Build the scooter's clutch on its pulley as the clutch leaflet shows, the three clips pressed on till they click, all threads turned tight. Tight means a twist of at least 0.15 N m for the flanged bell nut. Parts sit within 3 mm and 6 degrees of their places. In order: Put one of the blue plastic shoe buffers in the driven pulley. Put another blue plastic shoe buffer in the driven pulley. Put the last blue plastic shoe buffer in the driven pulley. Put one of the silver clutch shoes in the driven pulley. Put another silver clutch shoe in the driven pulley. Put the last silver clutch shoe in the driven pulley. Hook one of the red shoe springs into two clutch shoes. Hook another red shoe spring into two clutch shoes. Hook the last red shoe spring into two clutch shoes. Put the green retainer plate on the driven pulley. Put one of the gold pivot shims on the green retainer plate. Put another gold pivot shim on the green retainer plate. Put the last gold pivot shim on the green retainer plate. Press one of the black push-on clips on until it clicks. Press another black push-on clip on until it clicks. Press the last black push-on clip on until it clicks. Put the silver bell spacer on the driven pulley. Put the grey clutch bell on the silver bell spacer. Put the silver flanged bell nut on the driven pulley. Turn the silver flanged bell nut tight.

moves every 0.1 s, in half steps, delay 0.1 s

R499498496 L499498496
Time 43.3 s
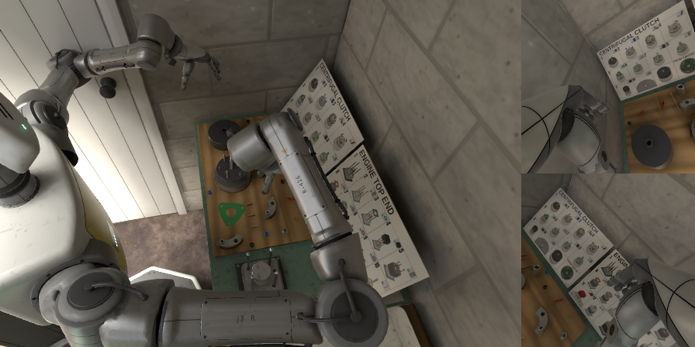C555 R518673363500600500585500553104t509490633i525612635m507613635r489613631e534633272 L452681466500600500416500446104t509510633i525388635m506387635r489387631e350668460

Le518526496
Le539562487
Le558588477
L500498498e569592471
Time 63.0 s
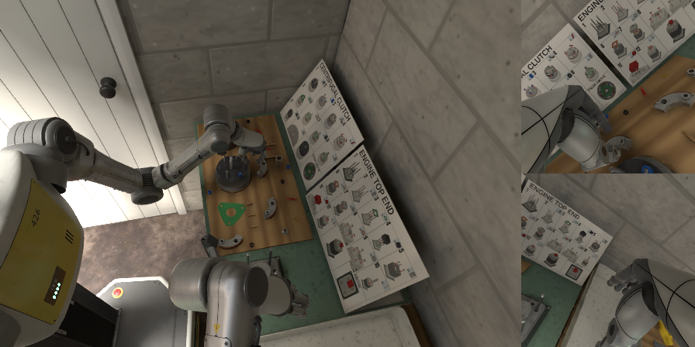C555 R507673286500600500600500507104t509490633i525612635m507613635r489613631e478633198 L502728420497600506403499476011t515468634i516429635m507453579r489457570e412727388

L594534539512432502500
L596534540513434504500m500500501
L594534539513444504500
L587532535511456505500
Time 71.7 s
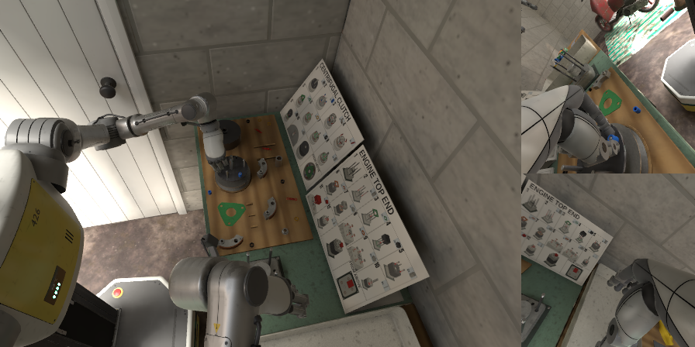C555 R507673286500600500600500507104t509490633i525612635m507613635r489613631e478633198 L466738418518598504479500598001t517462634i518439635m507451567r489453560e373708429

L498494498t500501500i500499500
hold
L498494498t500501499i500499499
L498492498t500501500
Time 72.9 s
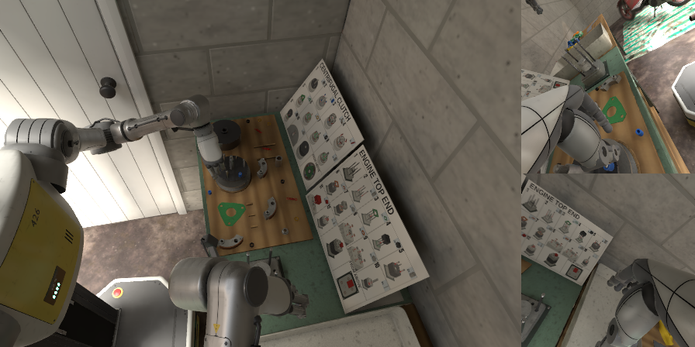C555 R507673286500600500600500507104t509490633i525612635m507613635r489613631e478632198 L461735408502600502451499587011t515469634i517429635m506453578r489456570e368712424

L479536464496492502500m500500502e479526464
L487532479
L495520491500500500500
hold
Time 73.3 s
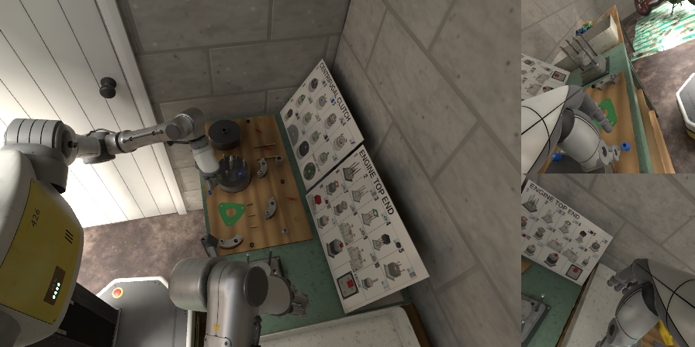C555 R507673286500600500600500507104t509490633i525612635m507613635r489613631e478633198 L458742402500600500447500584011t515469634i517429635m507454580r489456571e364716418

hold
hold
L498516498t500501500i499500500
L498532498500500498500
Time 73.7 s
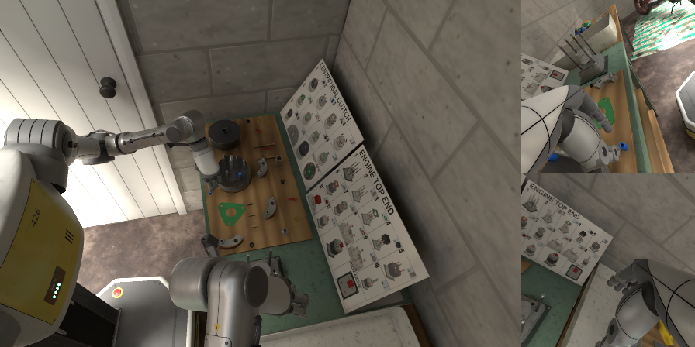C555 R507673286500600500600500507104t509490633i525612635m507613635r489613631e478633198 L458744402500600500447500585011t515469634i517429635m507454580r489456571e364716418

L498540498
L498534498
L498526498
L498518498
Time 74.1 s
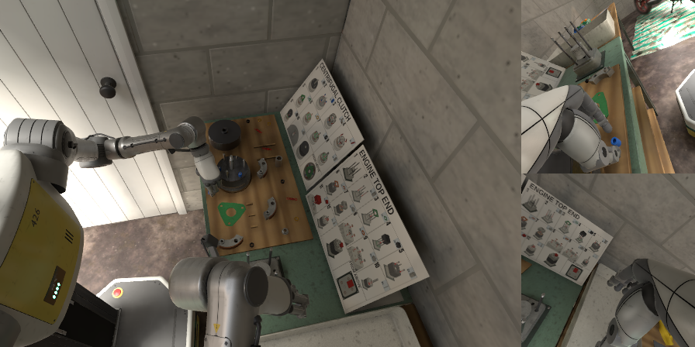C555 R507673286500600500600500507104t509490633i525612635m507613635r489613631e478633198 L458751402500600500447500585012t515470634i516429635m507454580r489456571e363718416

L498510500
hold
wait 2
Lt500497500i500502500
Lt500496500i500503500
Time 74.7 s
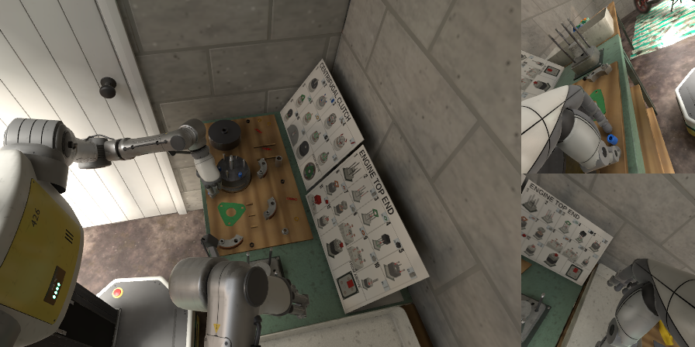C555 R507673286500600500600500507104t509490633i525612635m507613635r489613631e478633198 L458753402500600500447500585012t515469634i516429635m507454580r489456571e362718415

Li500504500
Lt500497500i500504500
Lt500497500i500504500
Lt500497500i500504500
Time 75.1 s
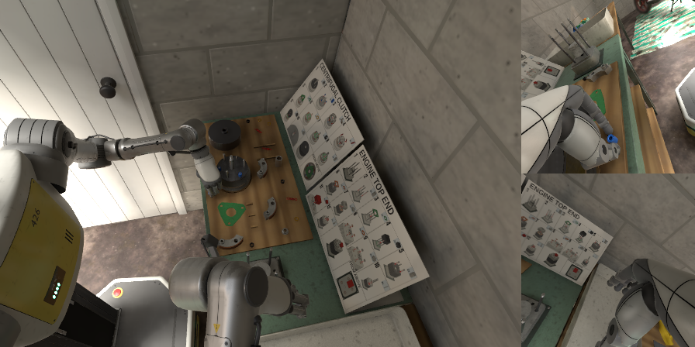C555 R507673286500600500600500507104t509490633i525612635m507613635r489613631e478633198 L458753402500600500447500585005t516465634i517434635m507453580r489456571e362718415

Lt500497500i500504500
Lt500497500i500504500
Lt501497500i501505500
Lt500498499i500503499
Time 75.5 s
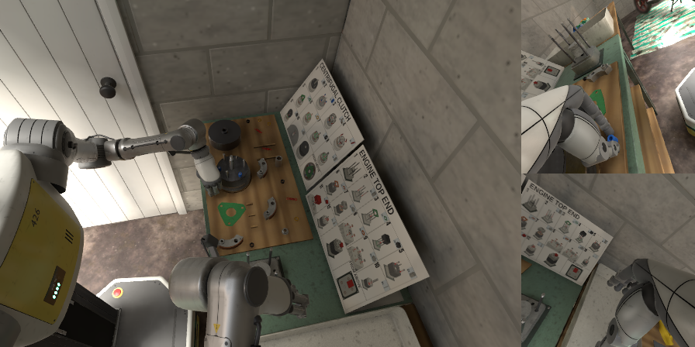C555 R507673286500600500600500507104t509490633i525612635m507613635r489613631e478633198 L458752402500600500447500585001t516463634i517437636m507453580r489456571e362718415

Lt500494498i501506498m500500498r500500498
Lt501489496i502510496m500500496r500500497
L500494498t501489497r500500497
L500488498t501489497i502510497m500500497r500500497
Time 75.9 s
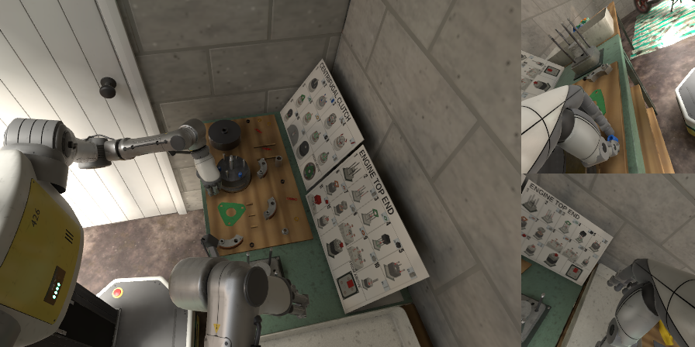C555 R507673286500600500600500507104t509490633i525612635m507613635r489613631e478633198 L458752402500600500447500585000t517462634i518439635m507453577r489456568e362718415

L498468498500498500500t501489497m500500497r500500497
L498442498500496500500t501489497m500500497r500500497e512494513
L498416500500484500500t501490497i501510496m500500497r500500497e512494513
L502396504500464500500t501490497m500500497r500499497e509496507
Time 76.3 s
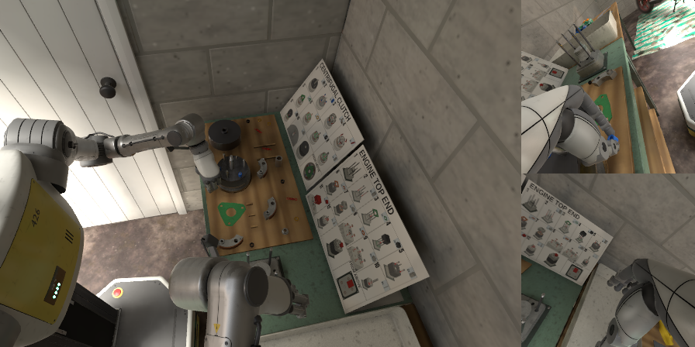C555 R507673286500600500600500507104t509490633i525612635m507613635r489613631e478633198 L458742402501600500443500582000t517461634i518438636m507453573r489456565e363717417

L512396517500444500500e517500504
L529414539500434500500t501490497m500500497r500499498e531504502
L546432559498432500500e549506504
L557440571500430500500t501490497m500499497r500499498e561502506
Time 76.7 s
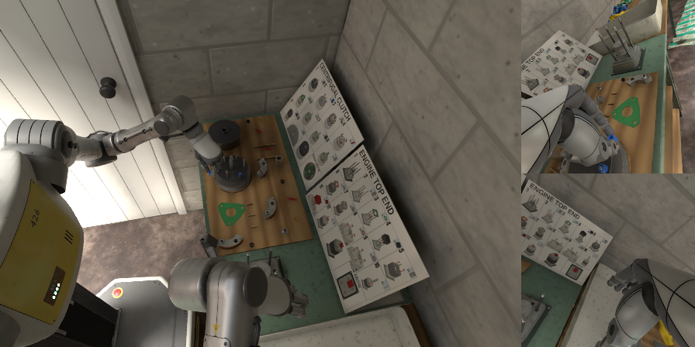C555 R507673286500600500600500507104t509490633i525612635m507613635r489613631e478633198 L463724409500600500414500551000t517461634i518438635m507453570r489455562e368717418

L562444577500440500500e572494515
L565444580502454500500
L560462577502472500500
L553496568
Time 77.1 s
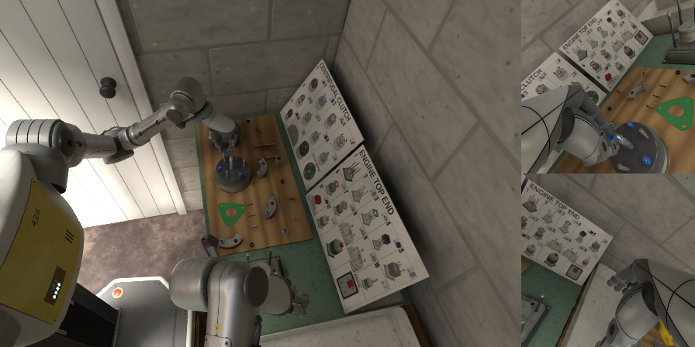C555 R507673286500600500600500507104t509490633i525612635m507613635r489613631e478633198 L476714425500600500402500520000t517461634i518438635m507452568r489454560e382714423

L538540548
L517576522
L502586504
L498572498e482526466
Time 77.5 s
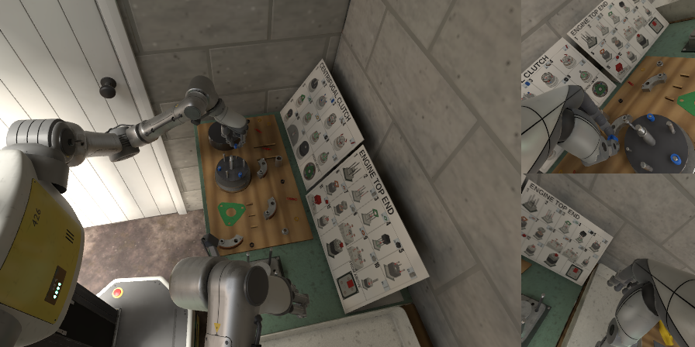C555 R507673286500600500600500507104t509490633i525612635m507613635r489613631e478633198 L481726431500600499402500519000t517461634i518438635m507452568r489454560e382716421

L498546498
hold
hold
hold
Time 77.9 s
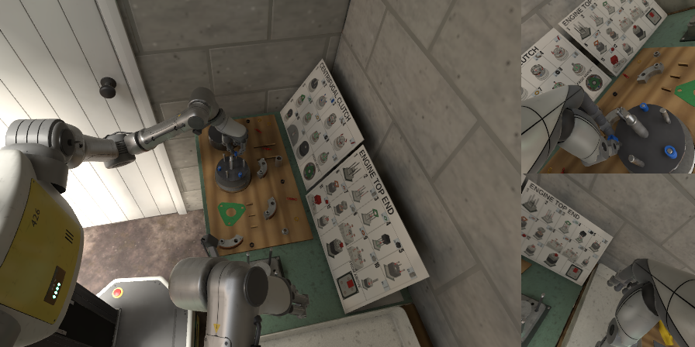C555 R507673286500600500600500507104t509490633i525612635m507613635r489613631e478632198 L481732432500600500402500519000t517461634i518438635m507452568r489454560e381718418

L500502498
L500506498
L499508496
L500508498
L500510498
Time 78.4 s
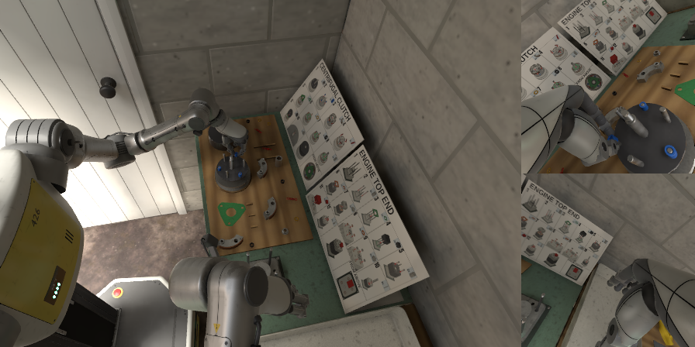C555 R507673286500600500600500507104t509490633i525612635m507613635r489613631e478632198 L482734431500600500402500519000t517461634i518438635m507452568r489454560e381718417

L498514498
L498516498
L498514498
hold
